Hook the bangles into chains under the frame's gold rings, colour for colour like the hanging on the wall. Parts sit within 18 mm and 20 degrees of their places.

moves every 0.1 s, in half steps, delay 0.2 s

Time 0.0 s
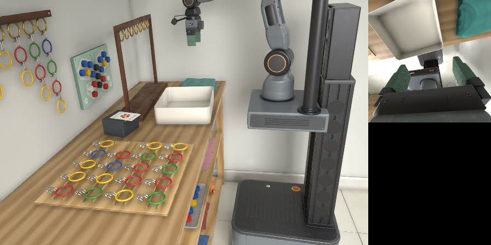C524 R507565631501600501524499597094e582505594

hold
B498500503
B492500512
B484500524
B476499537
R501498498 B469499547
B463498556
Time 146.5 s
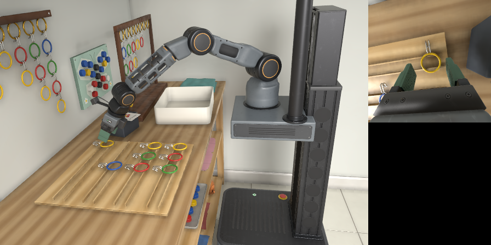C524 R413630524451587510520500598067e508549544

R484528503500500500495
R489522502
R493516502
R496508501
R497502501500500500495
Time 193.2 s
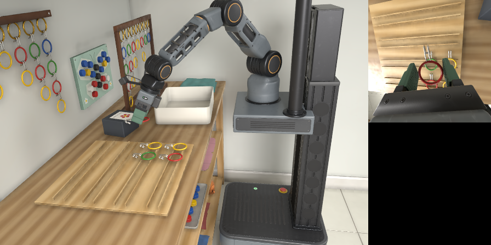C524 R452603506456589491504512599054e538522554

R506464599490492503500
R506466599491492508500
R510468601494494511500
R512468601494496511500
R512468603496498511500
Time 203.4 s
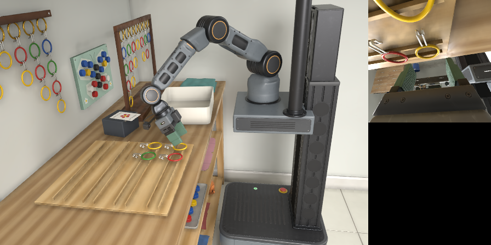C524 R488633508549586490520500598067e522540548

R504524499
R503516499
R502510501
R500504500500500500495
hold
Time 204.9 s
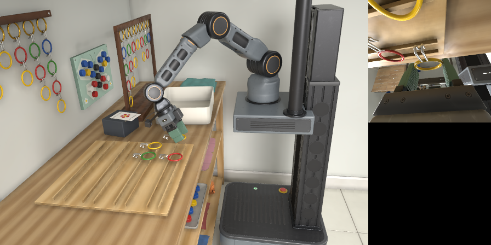C524 R488626515545588484521506597054e526532554

R488462599489510509500
R487466601488512511500
R486470603489512513500
R484470602490512516500
R484472602490512518500
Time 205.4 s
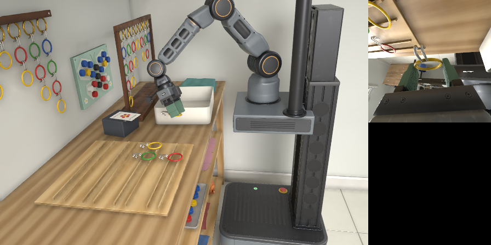C524 R484616542534589469530521593054e533519572

R484474604491512520500
R486476605494512523500
R484476604496512524500
R483478606498510525500
R482480608500510525500
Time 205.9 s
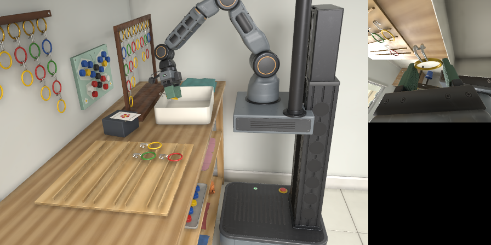C524 R480608571512590459534535587054e542513585

R482480608504510527500
R482480608506508527500
R482482610508506526500
R481484612510506527500
R481486612513506525500
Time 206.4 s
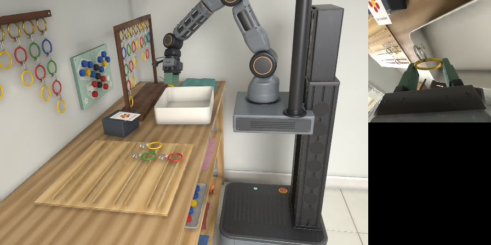C524 R475602604483591462531541586054e549511594

R483488612515504524500
R484488611516504522500
R483488612518504523500
R483490612520502522500
R482492614521502520500
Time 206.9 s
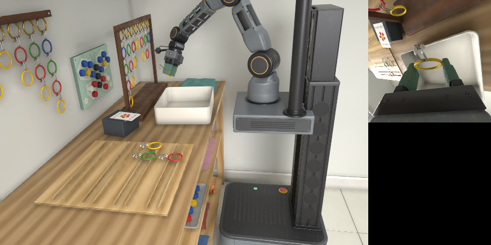C524 R471599635462589476525536590054e550512603

R480492614521500518500
R480492614524500517500
R477492612524500517500
R475494612525498515500
R468494612526498515500
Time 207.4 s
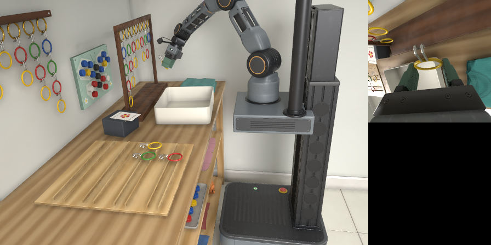C524 R466596666447585493520520596054e547518614

R462494605526496515500
R453494588525496513500
R450496567521496511500
R454498542514496509500
R466500520507496504500
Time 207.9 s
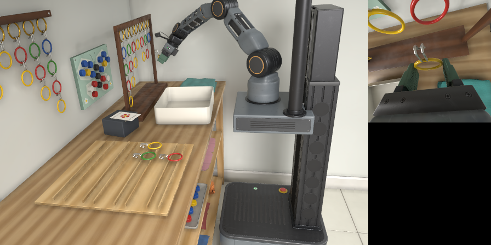C524 R457595688438578508516502599054e541528625

R480500504
R490500499
hold
hold
hold
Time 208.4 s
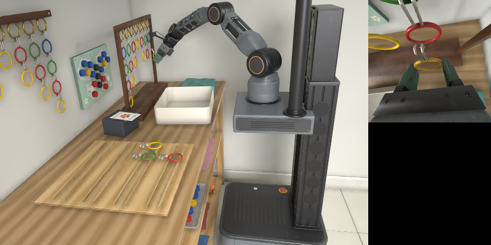C524 R452595691437577509514499599054e539532627

R488512504
R476524509500502500500
R470530509
R471526505
R478524501
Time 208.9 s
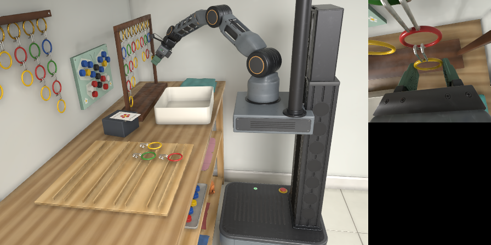C524 R448599692437577510515500599054e535537629

R487522500
R496518501
R502518501500500500513
R502514501
R502508501
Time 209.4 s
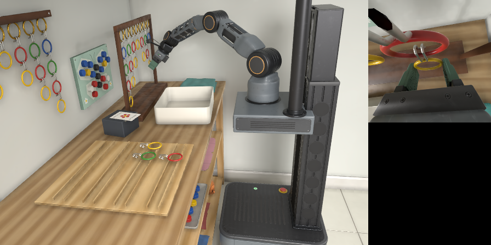C524 R444605693437577510515499599054e533541630

hold
hold
hold
hold
hold
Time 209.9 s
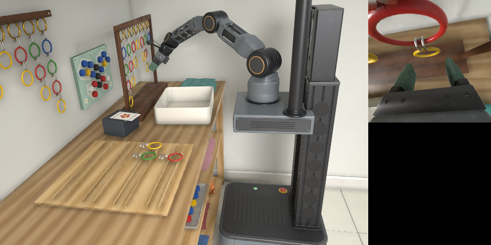C524 R445606693437577510515499599067e533542630

hold
R523500495498500499500
R548502484497502497500
R560502459491506490500
R560506429482510483500
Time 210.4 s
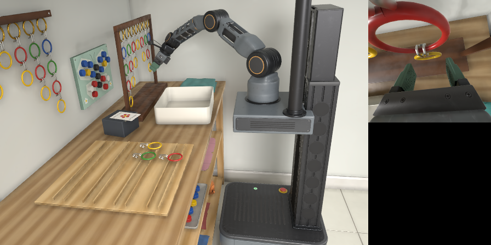C524 R451606690438578509516501599067e536537629

R545508405481508481500
R528510393484504480500
R514510389484504480500
R509510387486502480500
R507510386490502480500
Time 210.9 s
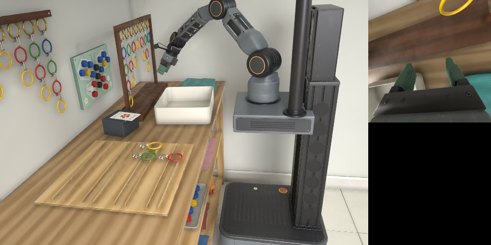C524 R460608667451587501523512597067e540524617

R507510386492502480500
R506508388494500481500
R504508387496500482500
R504508389498500482500
R503508391499500485500
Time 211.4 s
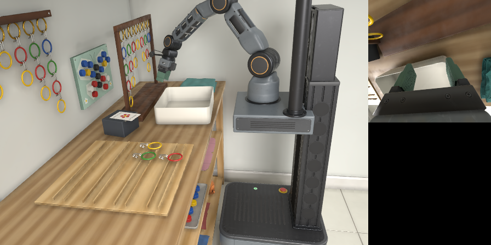C524 R462611636468595496527514595067e540518604

R505508392503498486500
R503508391504498487500
R503508391506498489500
R503508391507498492500
R502506393508496494500
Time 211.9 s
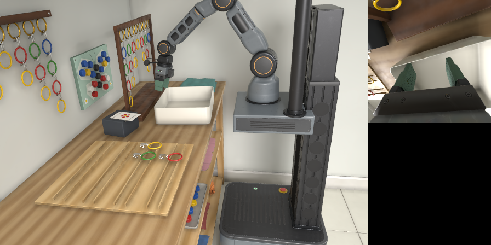C524 R463613606480598499528506596067e540515591

R502508393510496495500
R502508393510496497500
R501508392509496499500
R501508392509496503500
R501508392509496505500
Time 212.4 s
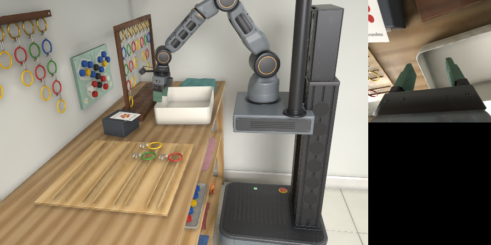C524 R463615573483598509524495597067e539515578

R501506392508496509500
R500508394507496511500
R498508394505494510500
R499508392502496511500
R499508392501496515500
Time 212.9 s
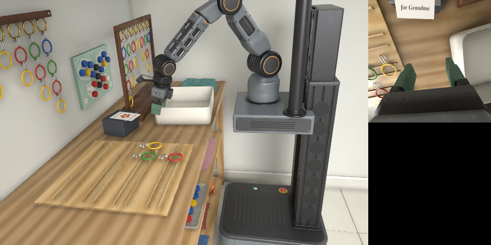C524 R463617544474595516521490597067e538518565

R497510391499496515500
R495512391497496516500
R494514392497498516500
R494516392495498515500
R490522397493498515500
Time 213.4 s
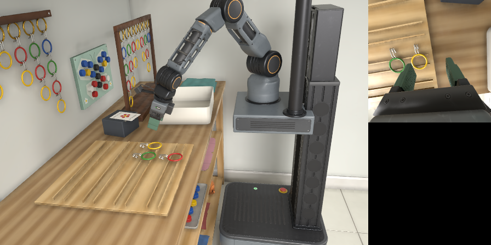C524 R462621513460590514520494598067e537524550

R487530413493500515500
R485536432494502511500
R484534459
R487526483499500504500
R492514497
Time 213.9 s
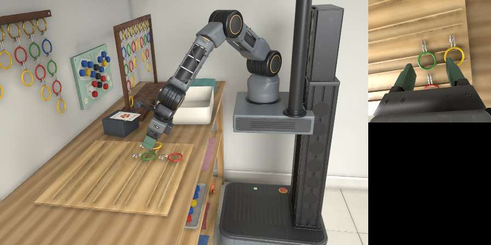C524 R459628495452587511521499598067e533536538

hold
hold
hold
hold
R493514502
R487526502
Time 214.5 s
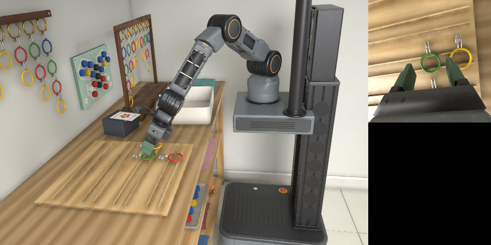C524 R458630495451586510520500598067e533538537

R484532503
R486528504498500499495
R490522503
R493514502
R496506501
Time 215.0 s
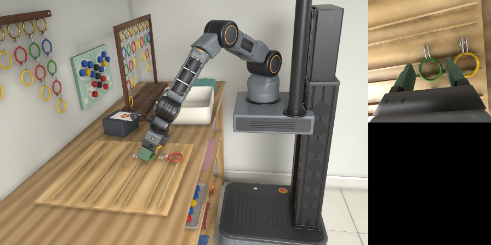C524 R455637495451587510521500598067e529543536

R497502501
R500502500500500500495
hold
R500500500500500500495
hold
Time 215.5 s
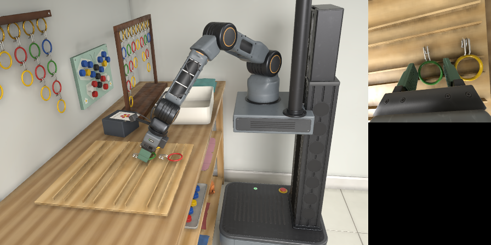C524 R454638495451587510521500598055e529544536

R500500500500500500495
hold
hold
R499476502
R498450506
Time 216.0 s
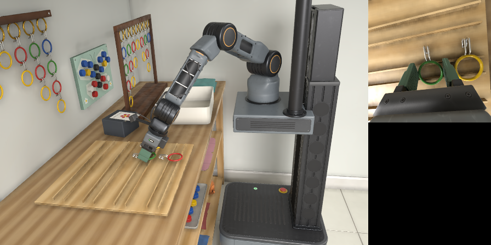C524 R454638495451587510521500598054e529544536

R499424521500498500500
R499412540499496497500
R501412559497496497500
R504422575495496496500
R507432585495494496500
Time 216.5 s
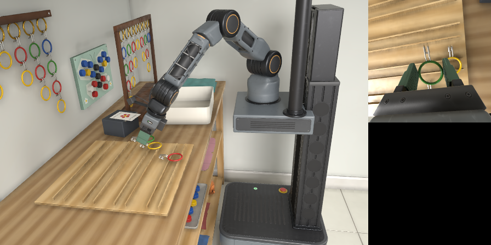C524 R454617506452587507518502598054e534530545

R507438591494494498500
R507446597494496498500
R506454601496496499500
R506460601496494499500
R505464603496494501500
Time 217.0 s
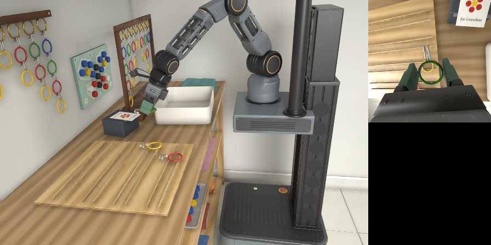C524 R456603529454589500513506599054e543515563

R506466606495496503500
R508468606496498505500
R508470606498498506500
R508470606499498508500
R513470606501500511500
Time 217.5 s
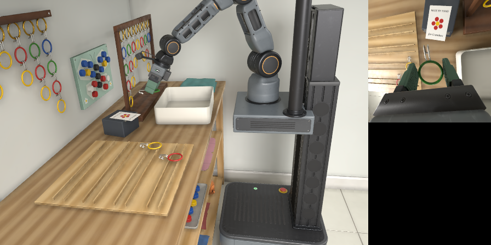C524 R458594558451587494508511599054e554508576

R517470607502500511500
R517472607504502512500
R516474609505504510500
R516476609507504511500
R515478611507506511500
